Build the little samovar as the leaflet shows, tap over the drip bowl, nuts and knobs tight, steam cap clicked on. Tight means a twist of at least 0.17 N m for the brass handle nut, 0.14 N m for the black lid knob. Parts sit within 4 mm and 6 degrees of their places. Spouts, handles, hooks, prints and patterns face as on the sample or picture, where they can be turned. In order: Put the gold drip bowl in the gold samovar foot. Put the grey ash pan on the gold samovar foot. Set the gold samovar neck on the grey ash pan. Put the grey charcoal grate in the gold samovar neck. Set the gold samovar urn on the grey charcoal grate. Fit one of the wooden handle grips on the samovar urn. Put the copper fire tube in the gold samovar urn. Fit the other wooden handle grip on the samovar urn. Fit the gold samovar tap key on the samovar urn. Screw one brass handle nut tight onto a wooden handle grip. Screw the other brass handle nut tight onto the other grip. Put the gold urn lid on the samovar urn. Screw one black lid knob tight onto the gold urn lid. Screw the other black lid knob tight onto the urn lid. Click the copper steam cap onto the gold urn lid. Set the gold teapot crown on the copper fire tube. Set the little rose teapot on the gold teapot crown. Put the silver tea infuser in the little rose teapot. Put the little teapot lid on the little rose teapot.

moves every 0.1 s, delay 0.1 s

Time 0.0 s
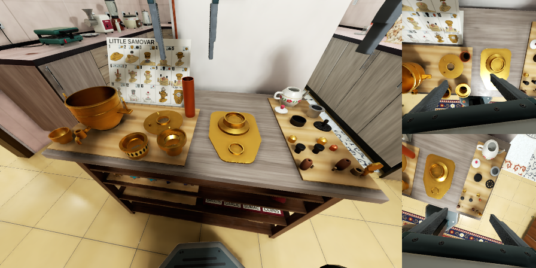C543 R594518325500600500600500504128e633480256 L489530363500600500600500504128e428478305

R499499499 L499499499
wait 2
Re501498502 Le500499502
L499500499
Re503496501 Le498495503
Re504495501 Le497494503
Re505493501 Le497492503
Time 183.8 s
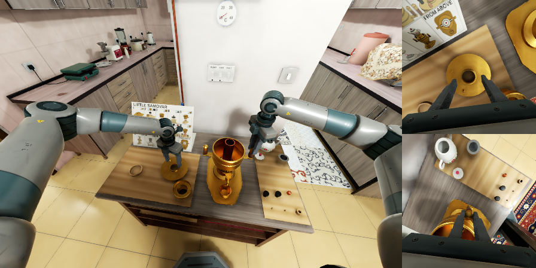C543 R563632359499600500516500401024e633572312 L460667365500600500588500453075e393562327

R498499498499531500500
R498499498499529500500
R498499499500521500500
hold
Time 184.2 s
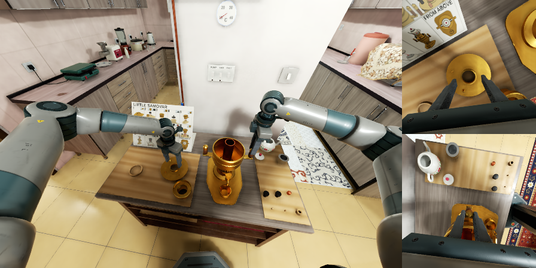C543 R563632359499600500482500402024e633573312 L460667365500600500588500453075e393562327

R499499500500506500500
hold
hold
hold
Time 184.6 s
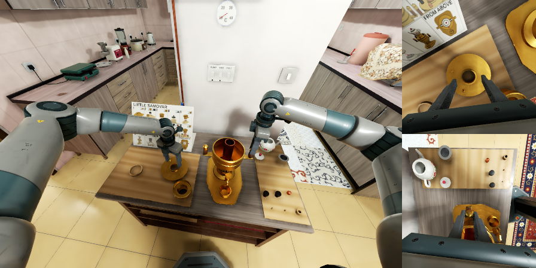C543 R562632359499600500472500404024e633573312 L460667365500600500588500453075e393562328

R499499500500500500512
hold
hold
R500498498
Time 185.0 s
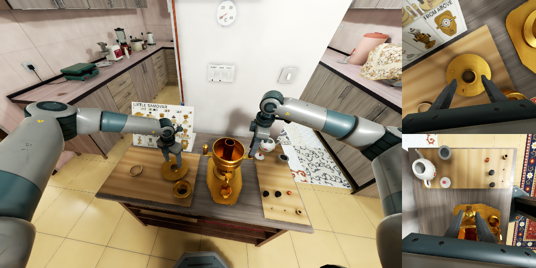C543 R562632359499600500471500404036e633573312 L460667365500600500588500453075e393562327

R500498498
hold
hold
R500486499 L499508499
R500473497500498500500 L498516499
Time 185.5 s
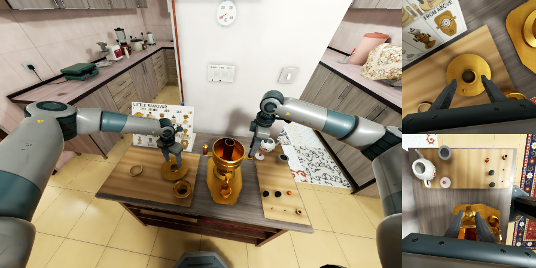C543 R562632359499600500471500404036e633573312 L460667365500600500588500453075e393562327

R503464492500490500500 L498523499
R507467484500481500500 L498523499
R515480471500472500500 L499520499
R522496460500466500508e527492472 L499515499
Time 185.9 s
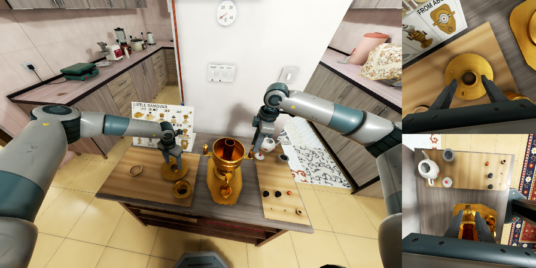C543 R563623357499600500480500402036e634569311 L460673365500600500588500453075e394566327

R528517451500462500500e533502461 L500508499
R530534446500460500500e534507455 L500504499
R529548447500458499500
R526557451500457499500 L500500499500500500460
